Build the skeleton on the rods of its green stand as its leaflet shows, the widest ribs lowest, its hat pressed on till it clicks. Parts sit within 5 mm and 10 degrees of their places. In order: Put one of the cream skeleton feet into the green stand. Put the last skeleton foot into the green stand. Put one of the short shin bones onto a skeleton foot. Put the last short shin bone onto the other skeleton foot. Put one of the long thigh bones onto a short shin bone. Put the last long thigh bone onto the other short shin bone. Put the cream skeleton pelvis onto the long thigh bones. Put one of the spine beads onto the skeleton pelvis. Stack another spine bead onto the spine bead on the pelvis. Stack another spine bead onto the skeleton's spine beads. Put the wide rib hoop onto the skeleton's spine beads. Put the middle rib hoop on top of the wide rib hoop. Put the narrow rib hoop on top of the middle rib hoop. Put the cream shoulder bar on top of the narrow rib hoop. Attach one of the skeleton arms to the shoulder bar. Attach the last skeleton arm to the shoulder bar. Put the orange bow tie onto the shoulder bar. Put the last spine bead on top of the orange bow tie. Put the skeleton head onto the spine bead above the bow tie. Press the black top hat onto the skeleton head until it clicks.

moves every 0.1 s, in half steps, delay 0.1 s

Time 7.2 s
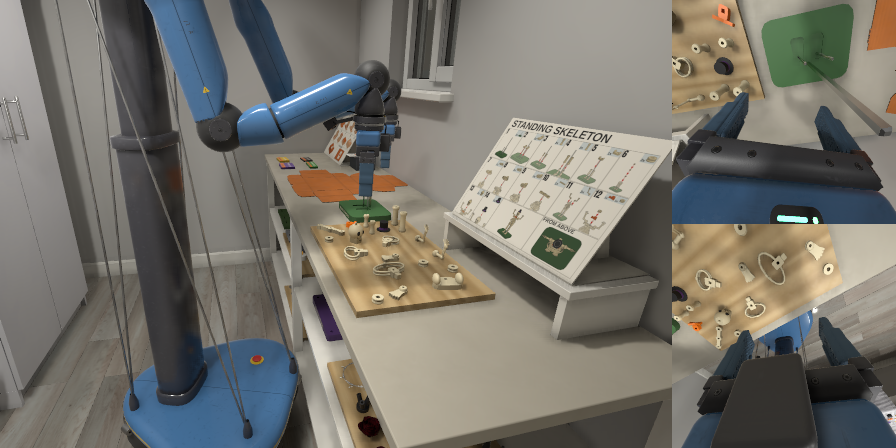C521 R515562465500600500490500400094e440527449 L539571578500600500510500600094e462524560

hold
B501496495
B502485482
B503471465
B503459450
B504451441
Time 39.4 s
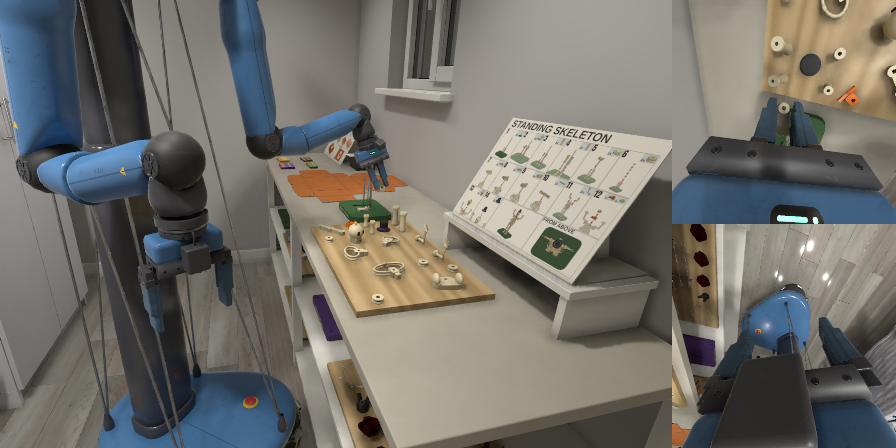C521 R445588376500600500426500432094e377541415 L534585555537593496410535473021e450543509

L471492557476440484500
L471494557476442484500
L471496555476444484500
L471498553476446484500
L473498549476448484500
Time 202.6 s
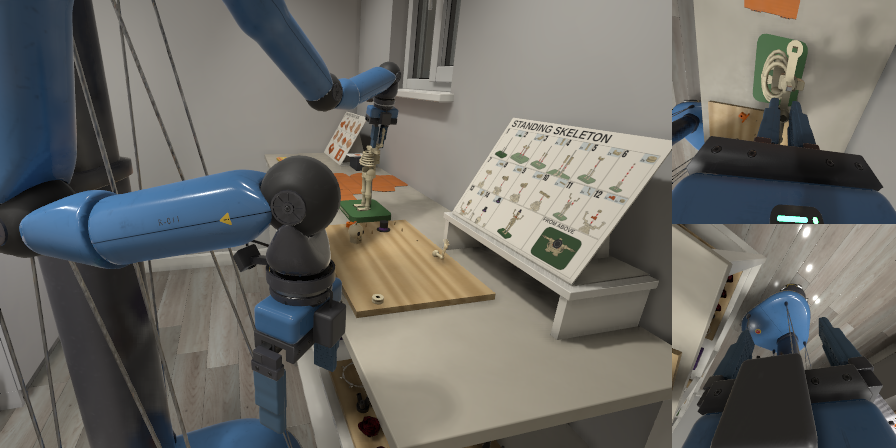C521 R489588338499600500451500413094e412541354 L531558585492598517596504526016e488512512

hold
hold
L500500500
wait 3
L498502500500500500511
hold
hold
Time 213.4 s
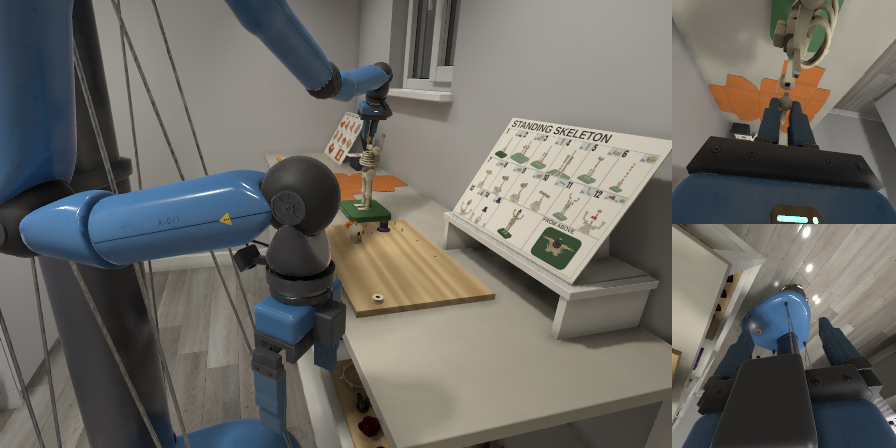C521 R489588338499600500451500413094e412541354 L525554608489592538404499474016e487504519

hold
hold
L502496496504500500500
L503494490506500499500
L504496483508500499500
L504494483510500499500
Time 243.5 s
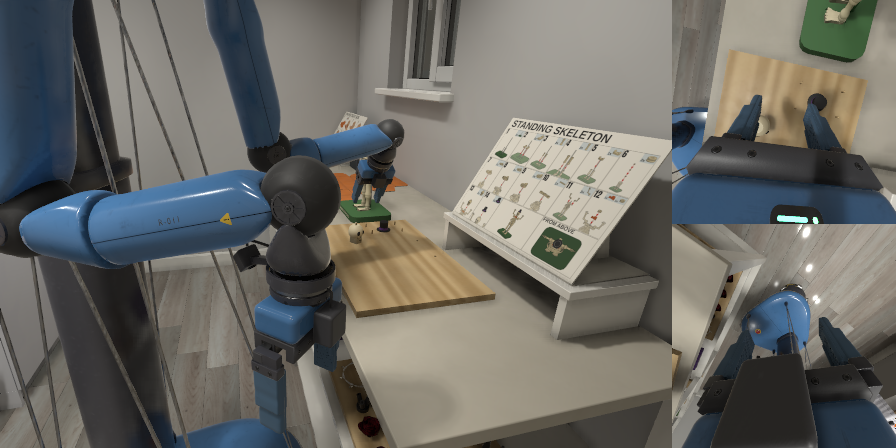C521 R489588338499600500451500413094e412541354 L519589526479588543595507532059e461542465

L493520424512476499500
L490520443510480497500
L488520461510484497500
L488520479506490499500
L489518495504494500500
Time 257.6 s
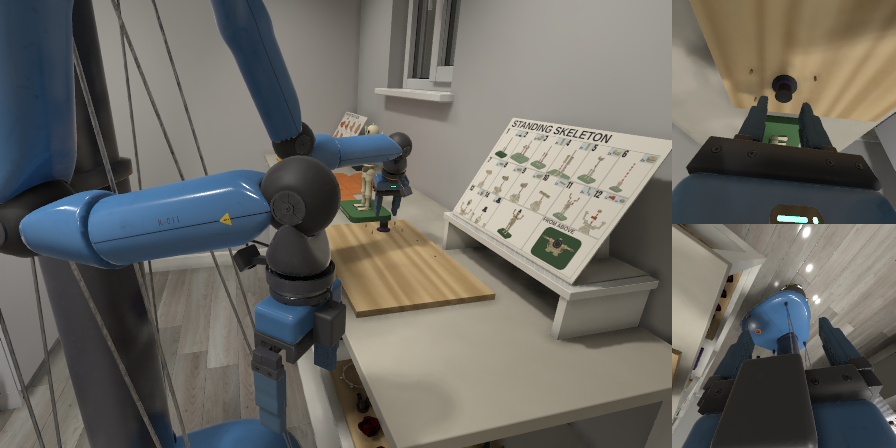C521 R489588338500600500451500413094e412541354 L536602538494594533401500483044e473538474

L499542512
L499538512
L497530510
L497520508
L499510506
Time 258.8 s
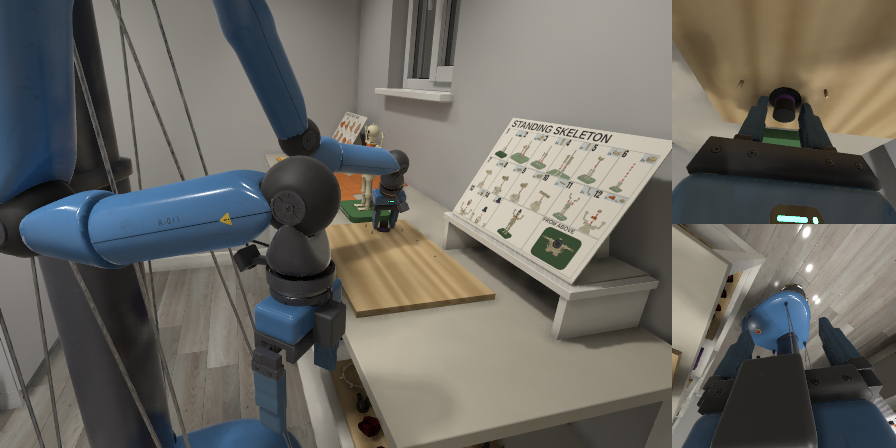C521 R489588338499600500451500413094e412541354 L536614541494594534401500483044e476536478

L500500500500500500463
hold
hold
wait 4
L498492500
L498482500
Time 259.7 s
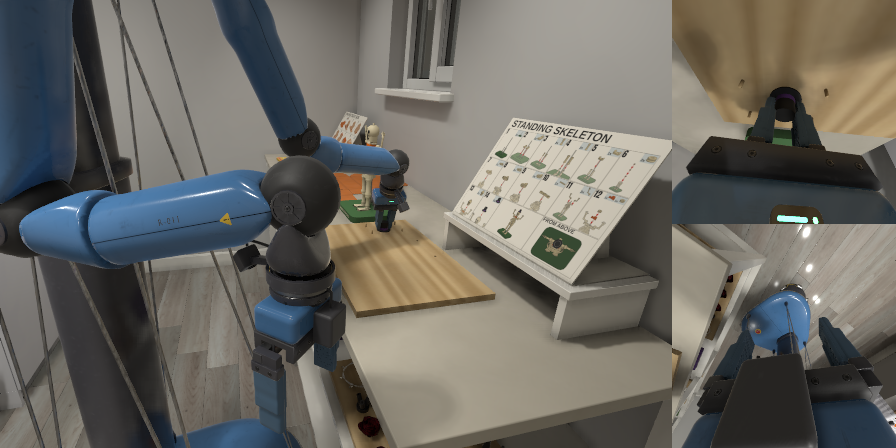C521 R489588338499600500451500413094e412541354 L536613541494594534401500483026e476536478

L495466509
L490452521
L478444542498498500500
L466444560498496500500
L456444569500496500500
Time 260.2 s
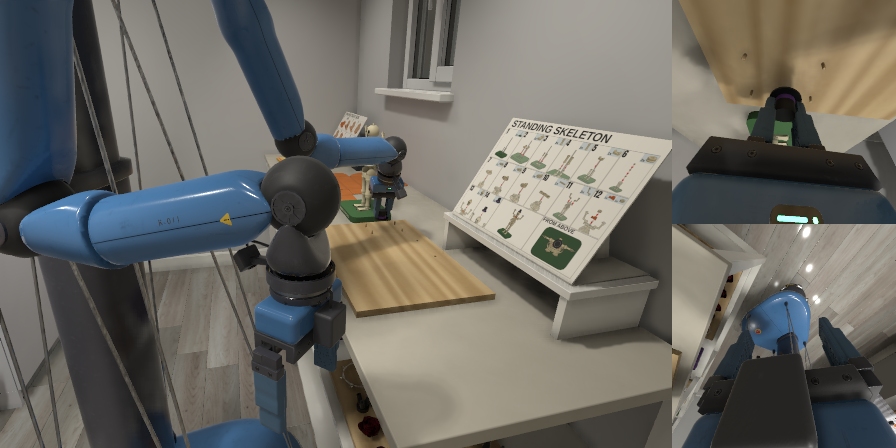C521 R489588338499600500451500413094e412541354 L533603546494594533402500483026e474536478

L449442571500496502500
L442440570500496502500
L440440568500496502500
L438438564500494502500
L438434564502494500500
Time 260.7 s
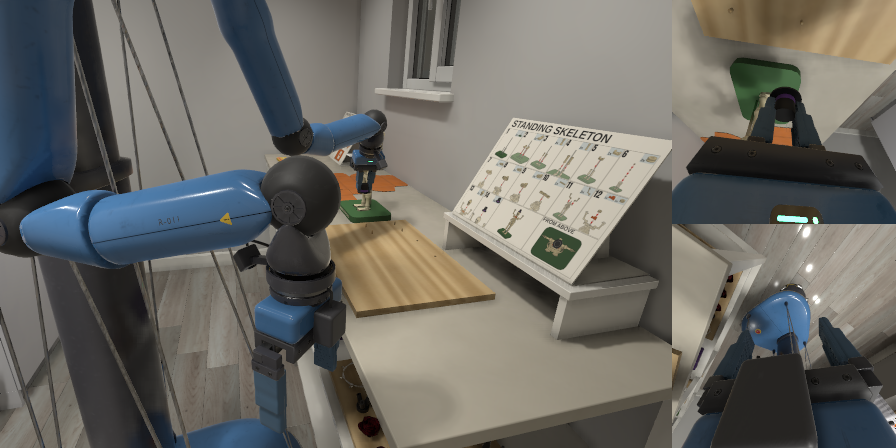C521 R489588338499600500451500413094e412541354 L519587565493594532402500479026e471535486

L442430562502494500500
L449424557500492502500
L465414556500488500500
L483408552502486500500
L508406545502484500500
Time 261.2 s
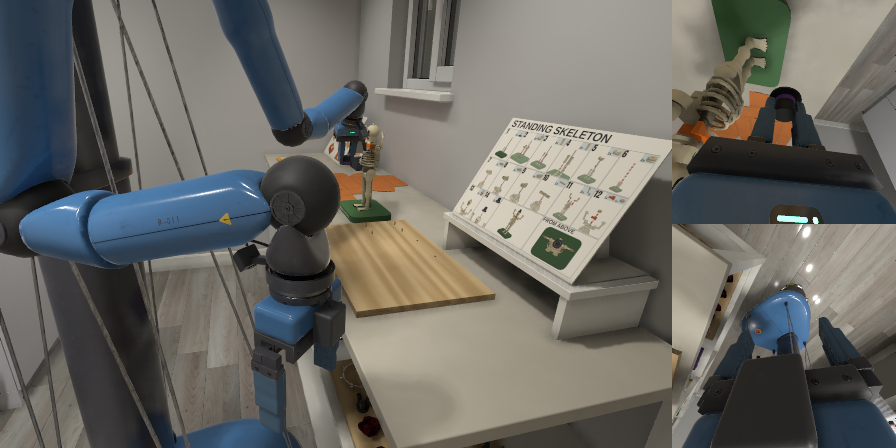C521 R489588338500600500451500413094e412541354 L505567582491594533404500472026e470531496

L530406541500482498500
L542412544500484498500
L547420550500486498500
L547438552500490500500
L543454550
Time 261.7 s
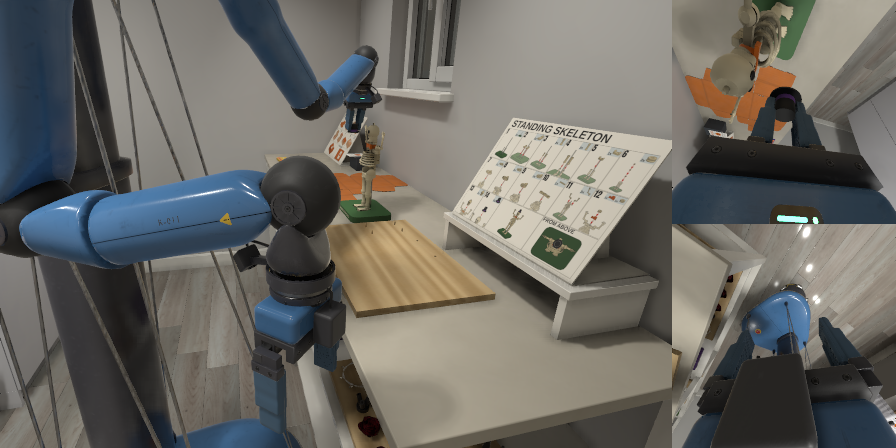C521 R489588338499600500451500413094e412541354 L512542595487594531409501458026e481515513

L541468534500498500500
L542478514500498500500
L532490497500498500500
L521496486
L511500485
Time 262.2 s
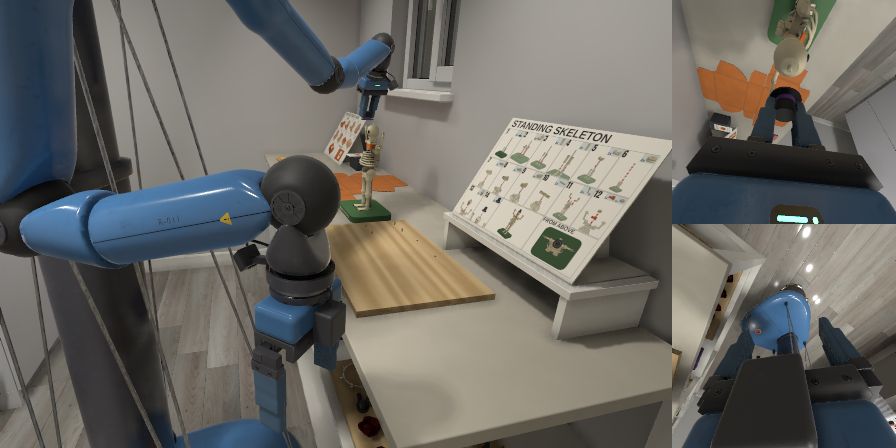C521 R489588338499600500451500413094e412541354 L523534602485594530411500455026e489501521

L505502491
L502500496
hold
hold
L503500494
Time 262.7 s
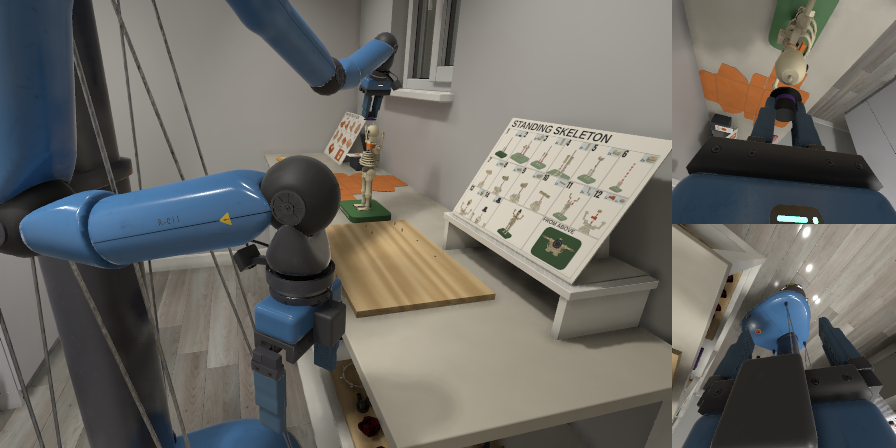C521 R489588338500600500451500413094e412541354 L525534600485594530411501454026e490502519

L507498485
L510498477500500502500
L512500475
L510504481
L505508487
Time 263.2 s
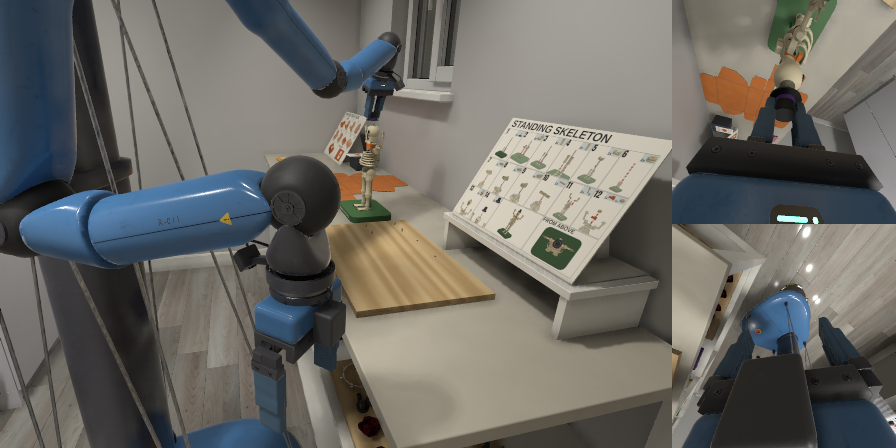C521 R489588338499600500451500413094e412541354 L527534595485594530411500455026e491504517

L501510494
L500512500
L498510500
L498506500
L500502500
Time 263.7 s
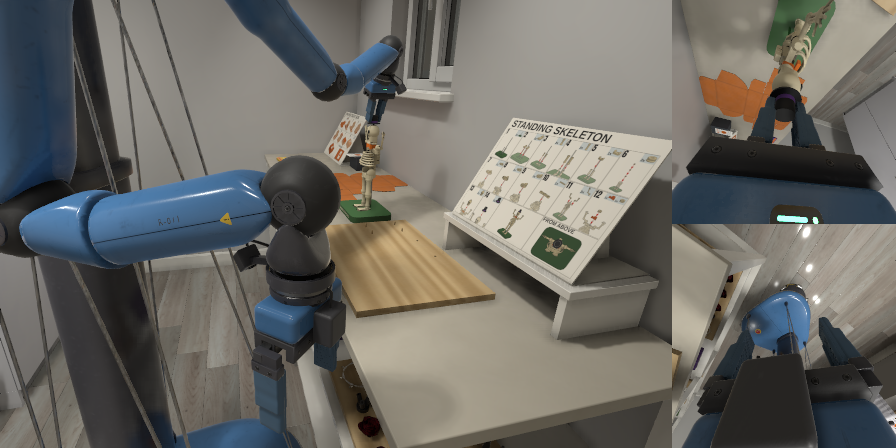C521 R489588338499600500451500413094e412541354 L528537594484594530411500454026e491506516

hold
hold
L500504500
L500508500
L500508500
L500510500
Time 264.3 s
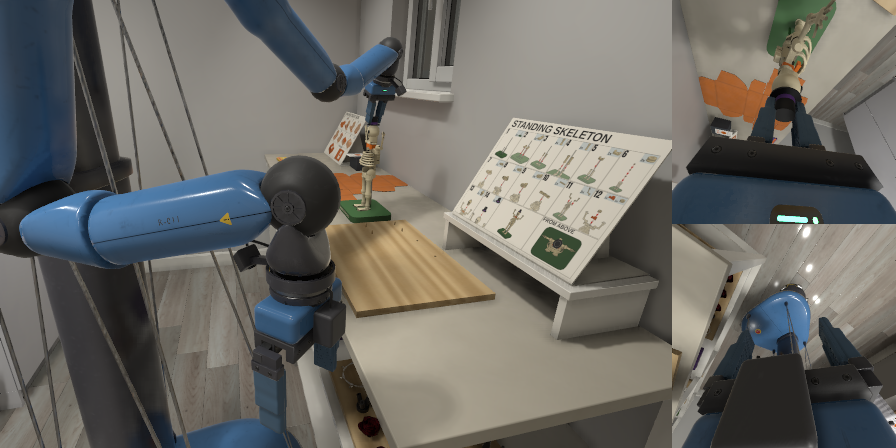C521 R489588338500600500451500413094e412541354 L528538594485594530411500454026e491506515

L500512500500500500500
L500514500
hold
hold
L500508500
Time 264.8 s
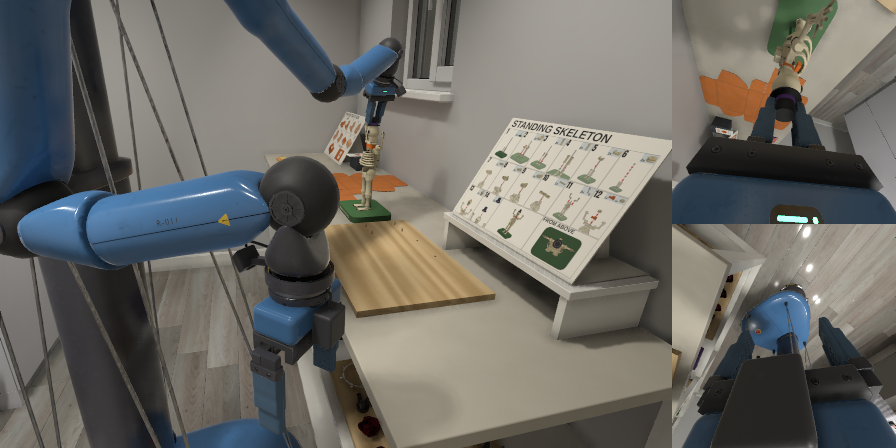C521 R489588338500600500451500413094e412541354 L528538594485594531411501454026e490506515

L500504500
L500498500
L500494500
L500492500
L500490500
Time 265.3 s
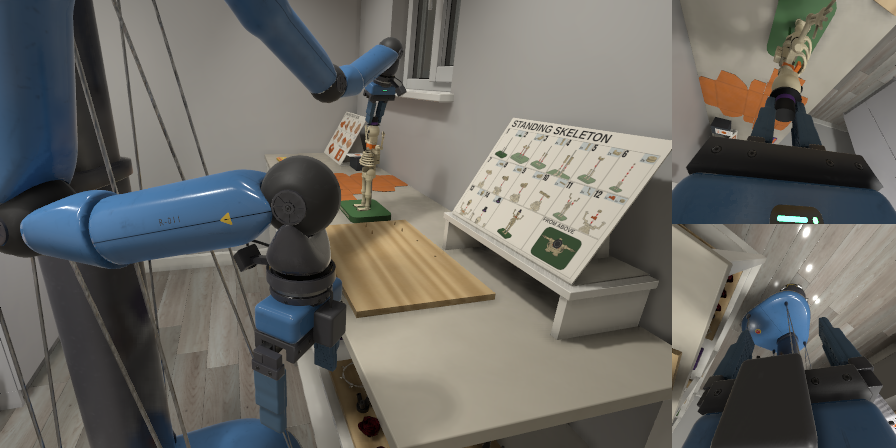C521 R489588339499600500451500413094e412541354 L528538594484594530411500454026e491506515

hold
hold
hold
L500504500
L500506500
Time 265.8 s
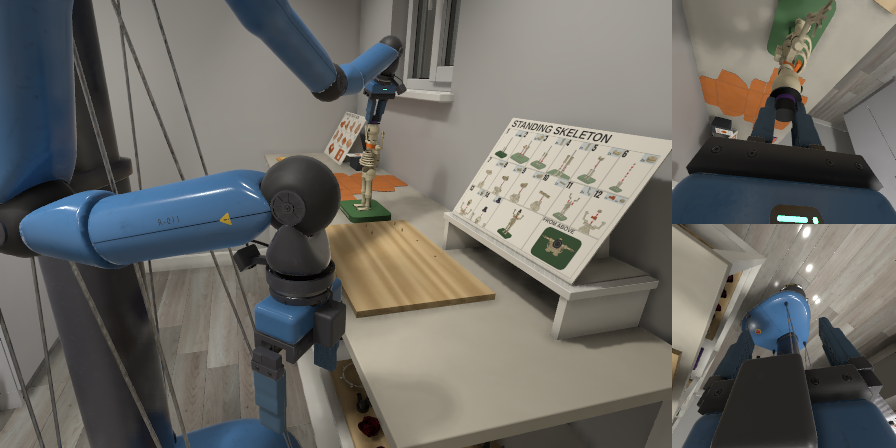C521 R489588338500600500451500413094e412541354 L528537594484594530411500454026e491506515

L500506498
L500504498500500500511
hold
hold
hold
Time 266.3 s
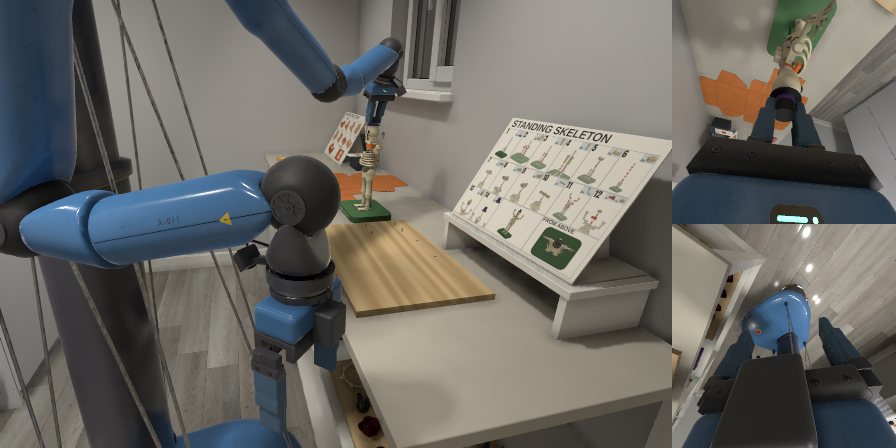C521 R489588338500600500451500413094e412541354 L528538594484594530411500454030e491506515

hold
hold
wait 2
L500490498
L503478494
L507460487
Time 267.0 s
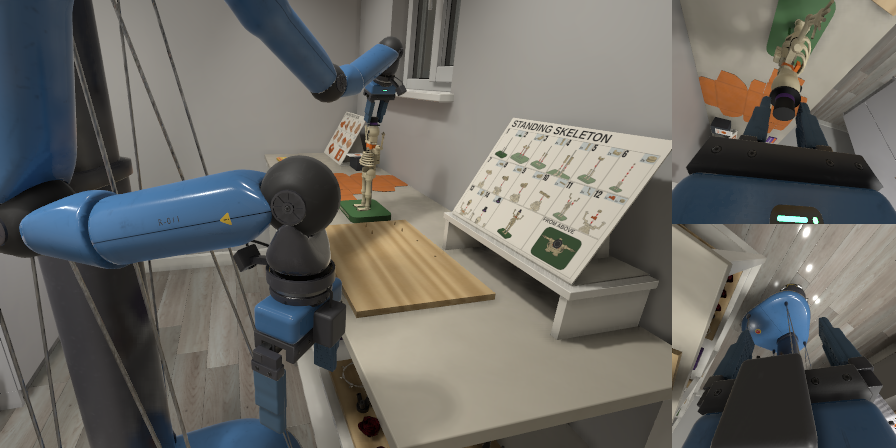C521 R489588338499600500451500413094e412541354 L528537593484594530411500454037e491506515

L514450483500500500540
L544464476500500500540
L576484471500500500540
L589502469500500500540
L589512467500500500540
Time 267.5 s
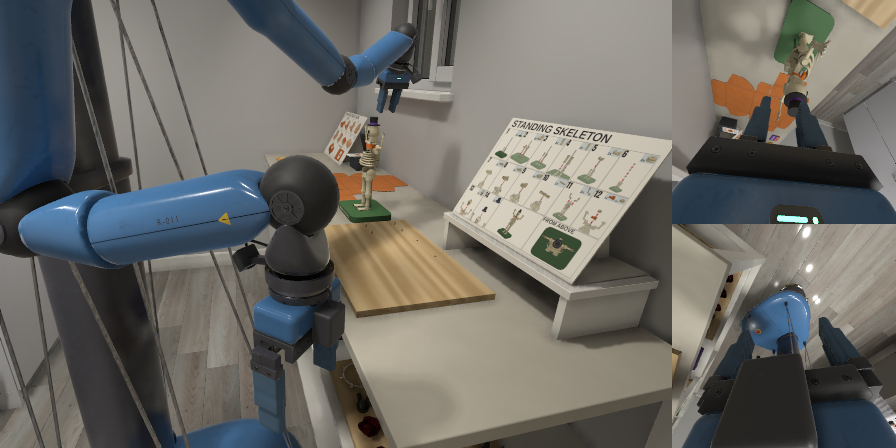C521 R489588338500600500451500413094e412541354 L540529587485594530411500454039e497501514

L575514469500500500540
L558510472500500500533
L538506480
L525502486
L513502493
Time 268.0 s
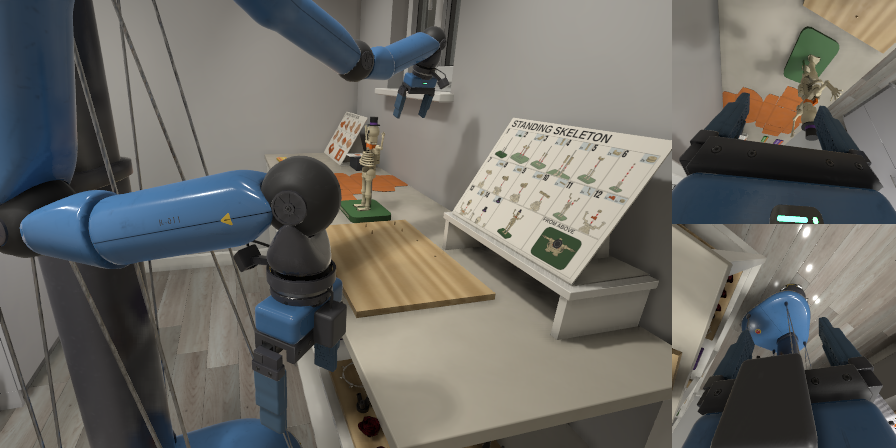C521 R489588338499600500451500413094e412541354 L557532580484594530411499454094e507493511

L508502495
hold
hold
hold
hold
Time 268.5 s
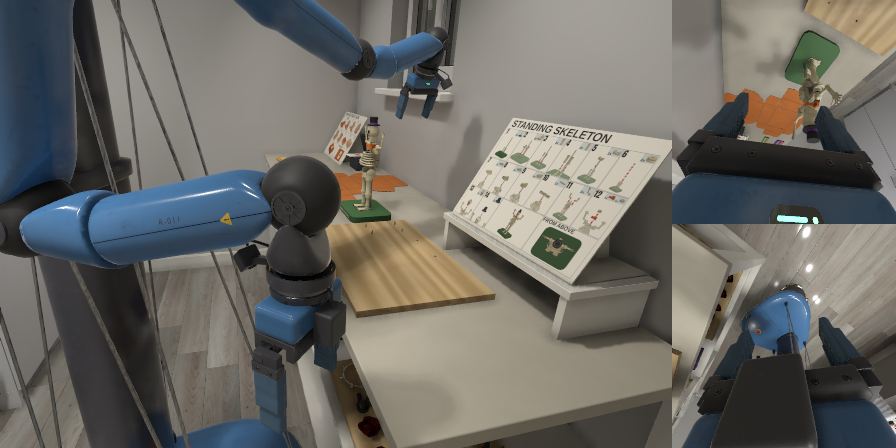C521 R489588338499600500451500413094e412541354 L558532579484594530411500454094e508492510

hold
hold
hold
hold
hold
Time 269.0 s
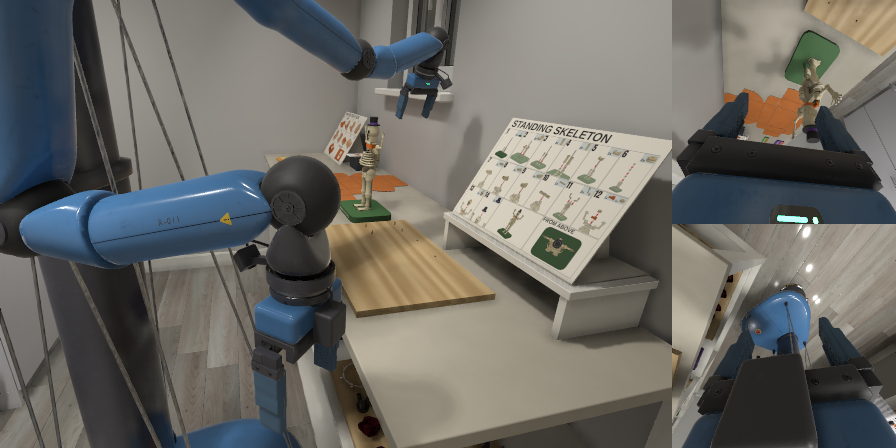C521 R489588338499600500451500413094e412541354 L558532579484594530411500454094e508492510

done
